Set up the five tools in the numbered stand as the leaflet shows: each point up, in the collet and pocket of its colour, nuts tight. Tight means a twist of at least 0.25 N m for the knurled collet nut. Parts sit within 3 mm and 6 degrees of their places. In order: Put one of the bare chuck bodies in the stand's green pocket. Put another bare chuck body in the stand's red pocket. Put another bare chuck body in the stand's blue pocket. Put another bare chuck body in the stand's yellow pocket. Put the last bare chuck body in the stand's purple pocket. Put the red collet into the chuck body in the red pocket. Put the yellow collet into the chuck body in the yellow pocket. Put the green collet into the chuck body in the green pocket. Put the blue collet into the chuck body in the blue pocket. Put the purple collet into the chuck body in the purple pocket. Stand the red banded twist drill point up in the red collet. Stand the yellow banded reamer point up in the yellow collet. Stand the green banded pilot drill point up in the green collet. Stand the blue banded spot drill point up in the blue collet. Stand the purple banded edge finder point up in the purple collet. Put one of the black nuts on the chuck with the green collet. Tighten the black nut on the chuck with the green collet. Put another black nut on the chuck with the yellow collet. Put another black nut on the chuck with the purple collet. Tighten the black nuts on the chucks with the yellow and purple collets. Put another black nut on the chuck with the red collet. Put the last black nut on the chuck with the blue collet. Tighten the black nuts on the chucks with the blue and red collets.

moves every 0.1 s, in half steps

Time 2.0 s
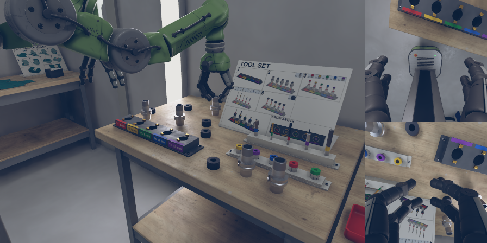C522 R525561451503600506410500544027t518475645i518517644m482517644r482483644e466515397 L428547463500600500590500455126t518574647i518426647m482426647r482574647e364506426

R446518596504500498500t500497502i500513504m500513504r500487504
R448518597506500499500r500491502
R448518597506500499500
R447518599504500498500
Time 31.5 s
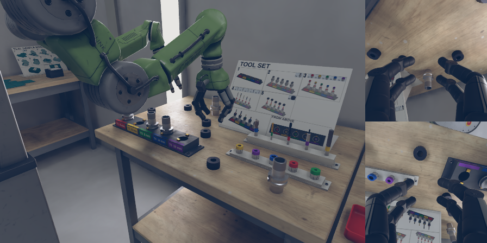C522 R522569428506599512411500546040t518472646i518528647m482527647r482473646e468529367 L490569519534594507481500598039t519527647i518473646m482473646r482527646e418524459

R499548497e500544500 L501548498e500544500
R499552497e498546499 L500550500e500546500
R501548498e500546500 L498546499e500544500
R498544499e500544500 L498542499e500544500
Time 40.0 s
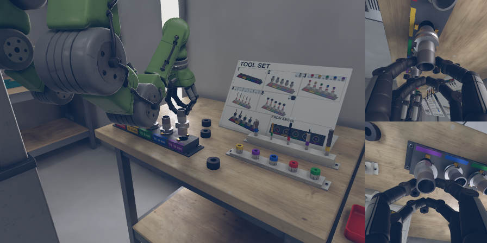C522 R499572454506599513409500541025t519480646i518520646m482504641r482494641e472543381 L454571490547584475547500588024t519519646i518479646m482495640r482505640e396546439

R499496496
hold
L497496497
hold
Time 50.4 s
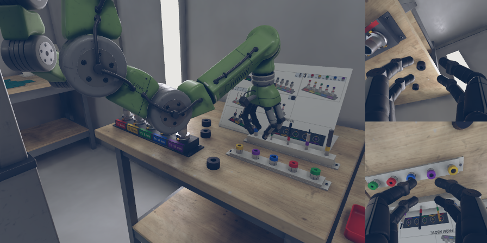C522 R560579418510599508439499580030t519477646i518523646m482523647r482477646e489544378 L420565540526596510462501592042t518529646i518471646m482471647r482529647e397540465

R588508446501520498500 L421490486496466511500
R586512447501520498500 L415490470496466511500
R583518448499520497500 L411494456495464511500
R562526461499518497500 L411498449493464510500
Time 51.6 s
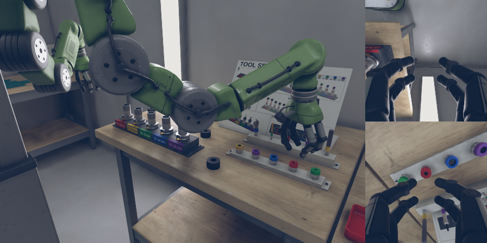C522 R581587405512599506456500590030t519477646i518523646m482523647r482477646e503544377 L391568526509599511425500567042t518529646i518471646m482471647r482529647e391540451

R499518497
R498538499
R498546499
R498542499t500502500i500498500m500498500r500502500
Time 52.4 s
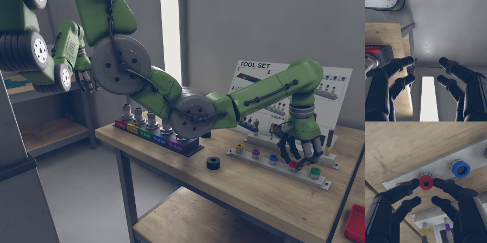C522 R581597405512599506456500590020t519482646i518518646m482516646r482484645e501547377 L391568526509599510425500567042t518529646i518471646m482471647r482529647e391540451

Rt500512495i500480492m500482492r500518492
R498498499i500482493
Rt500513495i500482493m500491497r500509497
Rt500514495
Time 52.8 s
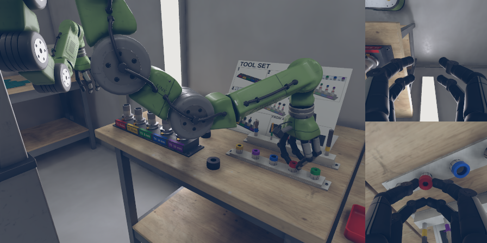C522 R581597405513599506456500590017t519483646i518516645m482506642r482494642e501547377 L391568526509599510425500567042t518529646i518471646m482471647r482529647e391540451

hold
hold
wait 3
R497498501
hold
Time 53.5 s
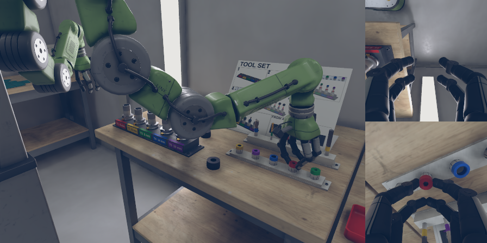C522 R581597405513599506456500590017t519484646i518517646m482506642r482494642e501547377 L391568526509599510425500567042t518529646i518471646m482471647r482529647e391540451

hold
hold
R499492497
R499484497
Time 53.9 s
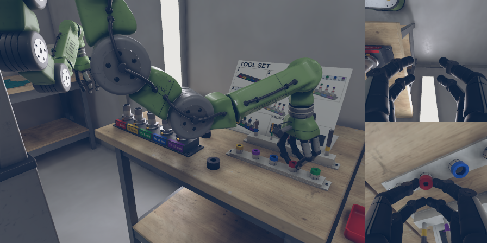C522 R581597405513599506456500590017t519484646i518517646m482506642r482494642e501547377 L391568526509599510425500567042t518529646i518471646m482471647r482529647e391540451

R500476500
R497468501
R489442507
R475418513
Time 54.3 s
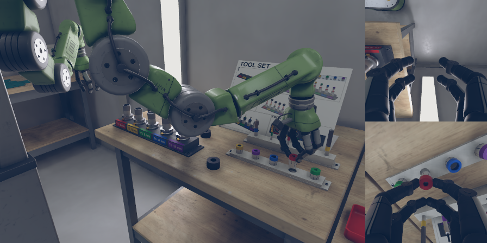C522 R580590406513599506456500590017t519484646i518517646m482506642r482494642e501545377 L391568526509599510425500567042t518529646i518471646m482471647r482529647e391540451

R455414530
R433430546
R417450558499498502500
R409466564
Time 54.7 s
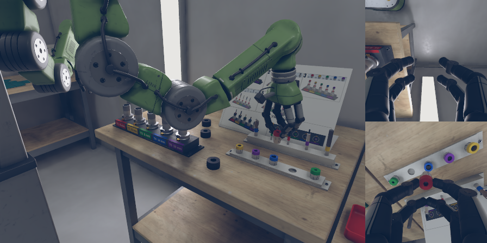C522 R568575415513599506456500590017t519484646i518517646m482506642r482494642e496543379 L391568526509599510425500567042t518529646i518471646m482471647r482529647e391540451

R406480567
R406490567
R405494565
R405494565e461492505 Le500502500
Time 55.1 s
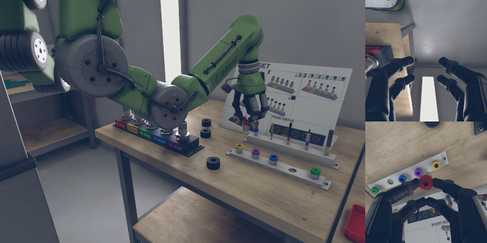C522 R548572429513599506455501589017t519484646i518517646m482506642r482494642e486543381 L391568526509599510425500567042t518529646i518471646m482471647r482529647e391540451

R407494565
R404494567501498503500
R404496567
R407494565
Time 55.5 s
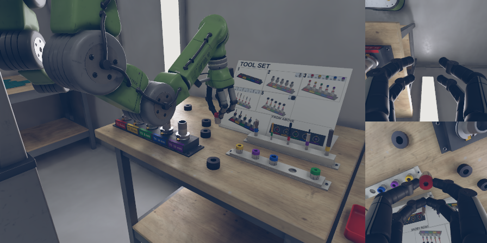C522 R528571443513599506455500589017t519484646i518517646m482506642r482494642e480542383 L391568526509599510425500567042t518529646i518471646m482471647r482529647e391540451

R407494563
R407494563
R407492565499498502500
R405492565
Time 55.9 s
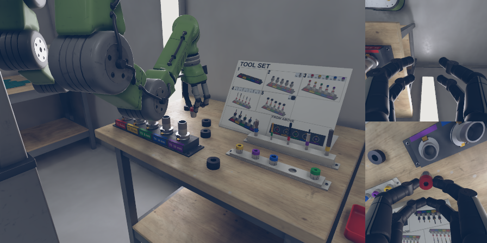C522 R509570457513599505455501589017t519484646i518517646m482506642r482494642e476541389 L391568526509599510425500567042t518529646i518471646m482471647r482529647e391540451

R407492565502498501500
R407494563
R407492563
R407492563
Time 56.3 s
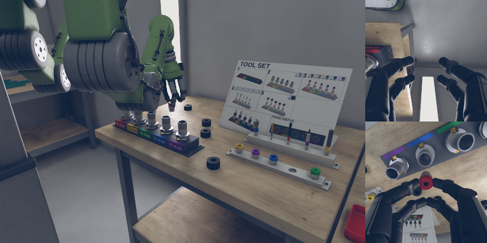C522 R489569471513599506454501589017t519484646i518517646m482506642r482494642e471540398 L391568526509599510425500567042t518529646i518471646m482471647r482529647e391540451

R407492563
R407492563501498503500
R407492565
R407492565
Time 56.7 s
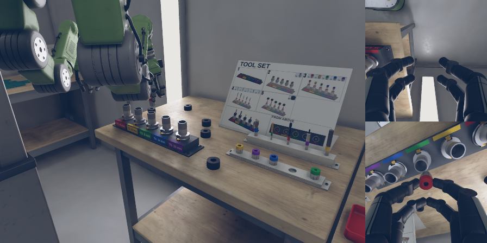C522 R469568485513599505453501588017t519484646i518517646m482506642r482494642e465536411 L391568526509599510425500567042t518529646i518471646m482471647r482529647e391540451

R409492564
R410492562
R409494564504498501500
R412498561
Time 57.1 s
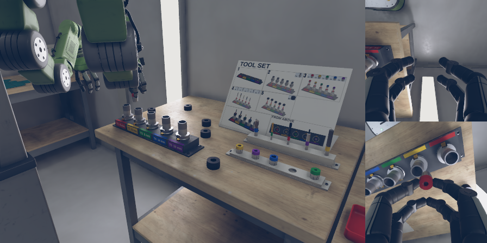C522 R450567499513599505453501588017t519484646i518517646m482506642r482494642e455530424 L391568526509599510425500567042t518529646i518471646m482471647r482529647e391540451

R431512546
R458524527
R482520511
hold
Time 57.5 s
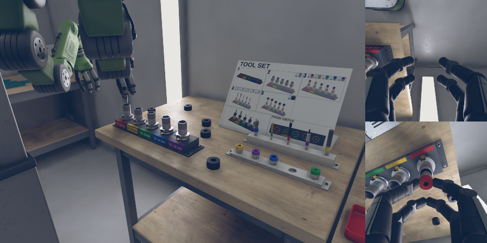C522 R439571507513599506453501588017t519484646i518517646m482506642r482494642e450526430 L391568526509599510425500567042t518529646i518471646m482471647r482529647e391540451

hold
hold
hold
hold
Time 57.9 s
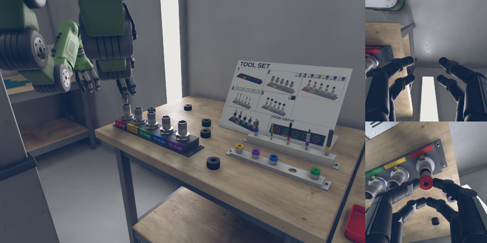C522 R439571507512599507453500588017t519484646i518517646m482506642r482494642e450526429 L391568526509599510425500567042t518529646i518471646m482471647r482529647e391540451

R503498499
hold
hold
hold
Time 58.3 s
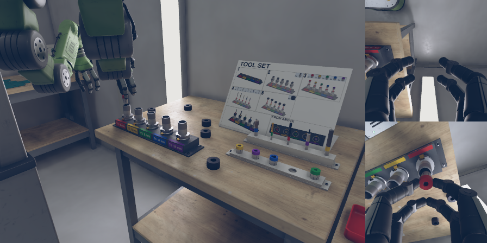C522 R440571507512599507453500588017t519484646i518517646m482506642r482494642e450526430 L391568526509599510425500567042t518529646i518471646m482471647r482529647e391540451

R502504494e499512504
R502510492e500516500
R502520494e501510498
R501526498
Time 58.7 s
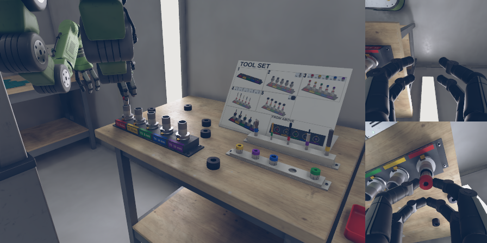C522 R440574507512599507453500588017t519484646i518517646m482506642r482494642e451529429 L391568526509599510425500567042t518529646i518471646m482471647r482529647e391541451

R501530496
R501524496
R501512496
hold
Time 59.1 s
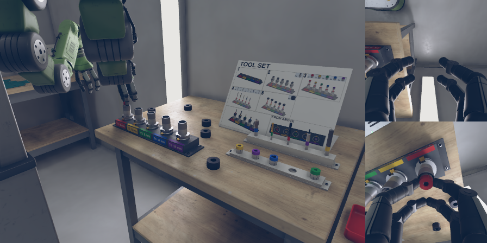C522 R440579507512599507453500588017t519484646i518517646m482506642r482494642e451530428 L391568526509599510425500567042t518529646i518471646m482471647r482529647e391541451

hold
Rt500507497i500491497m500496498r500504498
R501498496t500499500i500499500m500499500r500501500
Ri500501500m500501500r500499500
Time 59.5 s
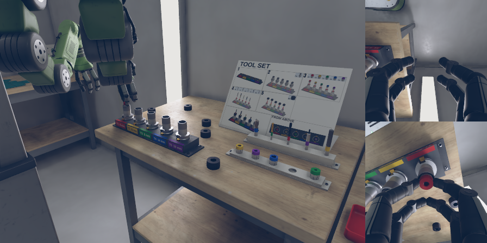C522 R440579506512599507453500588019t519483646i518518646m482506643r482494642e451530428 L391568526509599510425500567042t518529646i518471646m482471647r482529647e391541451

Rt500498500i500501500m500502500r500498500
Rt500498500i500502500m500502500r500498500
Rt500497500i500502500m500503500r500497500
Rt500495500i500505500m500511502r500490502
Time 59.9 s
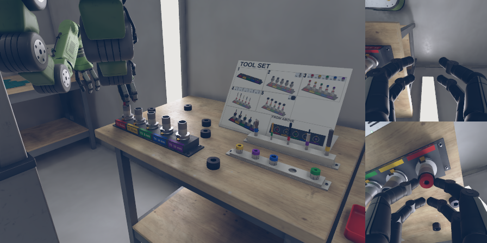C522 R440579507512599507453500588024t519480646i518520646m482509643r482491643e451530428 L391568526509599510425500567042t518529646i518471646m482471647r482529647e391541451

Ri500505500m500512503r500488503
R499496496i500503500m500511503r500489503
Rm500507502r500493502
R499498496m500504501r500496501
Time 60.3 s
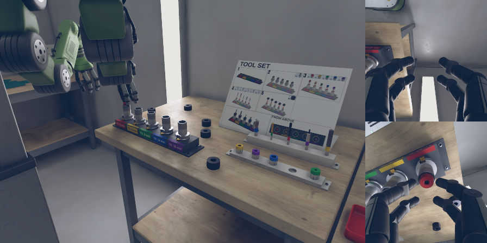C522 R440578506512599507453500588032t519477646i518524646m482521646r482479646e451530428 L391568526509599510425500567042t518529646i518471646m482471647r482529647e391541451

hold
Rm500502500r500498500
hold
R501494498
R501486498
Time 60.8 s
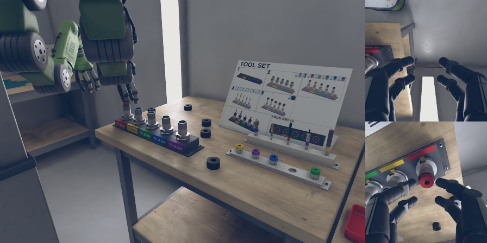C522 R440578506512599507453500588032t519477646i518524646m482524646r482476646e451530428 L391568526509599510425500567042t518529646i518471646m482471647r482529647e391541451

R509472490t500501500i500497500m500497500r500502500
R528458477t500505499i500491498m500491498r500508498
R554460460t500501500i500497500m500497500r500502500
R578478445t500499501i500502501m500502501r500499501
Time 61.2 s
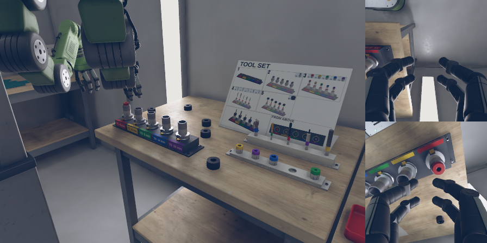C522 R448571501512599508453499588025t519479646i518519646m482519646r482480645e454532425 L391568526509599510425500567042t518529646i518471646m482471647r482529647e391541451

R593496437498502499500i500504501
R598506434
R596510433r500499500
R595510435r500499500
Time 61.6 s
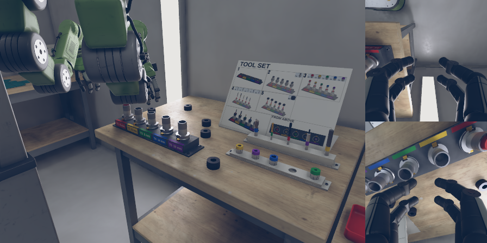C522 R468572488512599507453499588030t519477647i518523647m482523647r482478647e463540414 L391568526509599510425500567042t518529646i518471646m482471647r482529647e391541451

R595510435
R598512434498502499500
R598512434
R596510433
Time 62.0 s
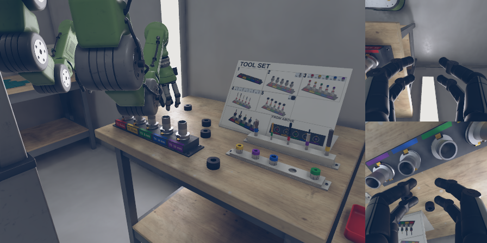C522 R488574474511599507454499589030t519477647i518523647m482523647r482477647e471545402 L391568526509599510425500567042t518529646i518471646m482471647r482529647e391541451

R596510433499502497500
R598512434
R598512434
R596510433
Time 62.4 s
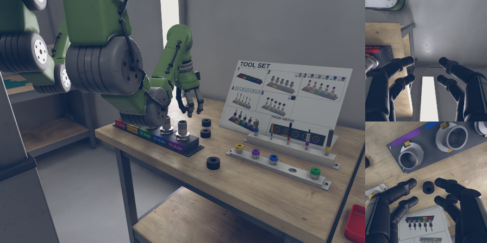C522 R508577461512599507454499589030t519477647i518523647m482523647r482477647e476548393 L391568526509599510425500567042t518529646i518471646m482471647r482529647e391541451

R596510433
R596510433499502497500
R596510433
R593512435498502499500
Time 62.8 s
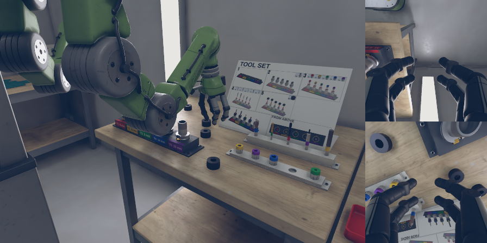C522 R528579447512599507455500589030t519477647i518523647m482523647r482477647e480550387 L391568526509599510425500567042t518529646i518471646m482471647r482529647e391541451

R593514437
R595516437
R580522445501502498500
R554530460
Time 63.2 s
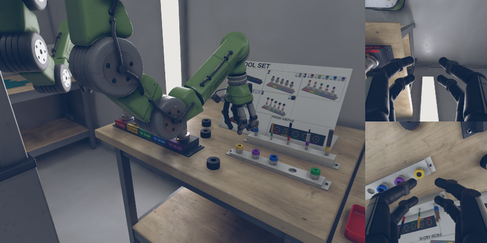C522 R546584436512599506456499590030t519477647i518523647m482523647r482477647e486551384 L391568526509599510425500567042t518529646i518471646m482471647r482529647e391541451

R530528478
R511514491
hold
hold
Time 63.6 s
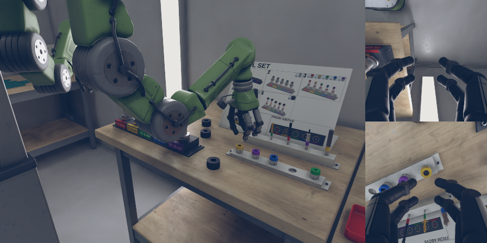C522 R549586434512599506456500590030t519477647i518523647m482523647r482477647e487552383 L391568526509599510425500567042t518529646i518471646m482471647r482529647e391541451

hold
hold
R498500499
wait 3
R499520497
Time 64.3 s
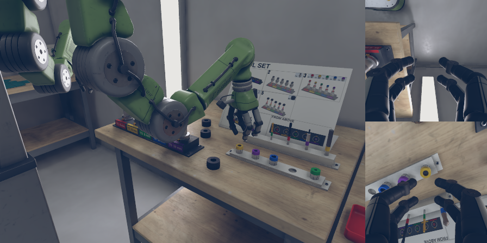C522 R548587434513599506456500590030t519477647i518523647m482523647r482477647e486552383 L391568526509599510425500567042t518529646i518471646m482471647r482529647e391541451

R499542497
R499548497
R499542497t500504500i500497500m500497500r500503500
R499526497t500509500i500492500m500491500r500508500
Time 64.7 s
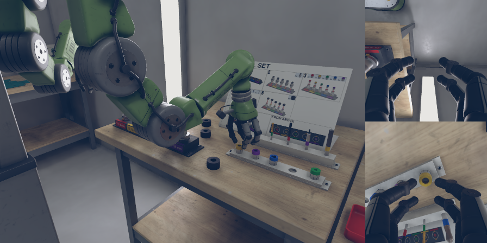C522 R548596434512599506456500590029t519478647i518522647m482522647r482478647e485554381 L391568526509599510425500567042t518529646i518471646m482471647r482529647e391541451

R499512497t500503499i500497499m500497499r500503499
Rt500507498i500490497m500490497r500510497
Rt500510495i500485494m500485494r500515494
Rt500514495i500481493m500482493r500518493
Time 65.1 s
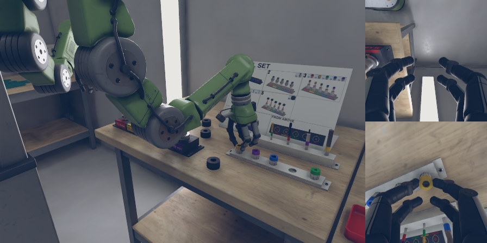C522 R548597434512599506456500590018t519483646i518517646m482511644r482488644e484555381 L391568526509599510425500567042t518529646i518471646m482471647r482529647e391541451

hold
Rt500514495i500481493m500491497r500508497
hold
hold
Ri500480492m500492496
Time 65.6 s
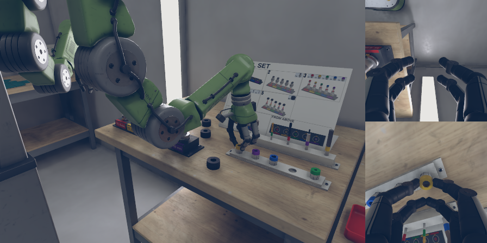C522 R548597434513599506456500590017t519484646i518517646m482505643r482493643e484555381 L391568526509599510425500567042t518529646i518471646m482471647r482529647e391541451

hold
R500492500
R500486500
R501478498
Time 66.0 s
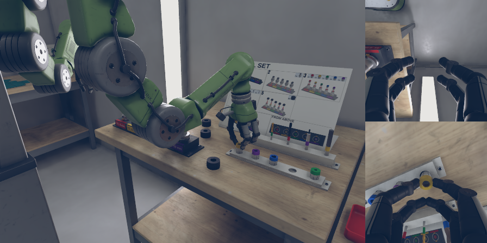C522 R548596434512599506456500590017t519484646i518517646m482505643r482493643e485554381 L391568526509599510425500567042t518529646i518471646m482471647r482529647e391541451

R496470499
R483448507
R464430520
R443430535500498500500
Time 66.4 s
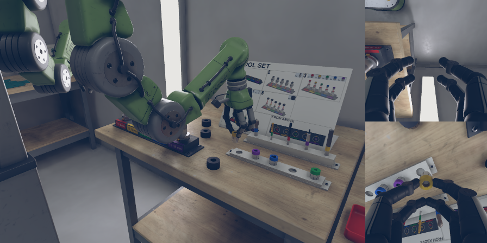C522 R543584437513599507456500590017t519484646i518517646m482505643r482493643e485552383 L391568526509599510425500567042t518529646i518471646m482471647r482529647e391541451

R423442547
R412458554
R409468558
R407476557499498502500
